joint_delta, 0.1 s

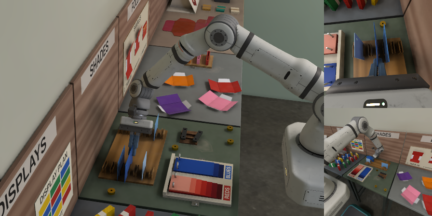R joints 10 61 80 42 52 50, 686 5 58, 2 53 -85, 100 -1 2, 2. Torso joints 603. Base. Camera 413 1366 1067, 11 -85 -51, -99 -16 5

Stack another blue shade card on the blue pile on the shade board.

R501486505492513507498 B500500500
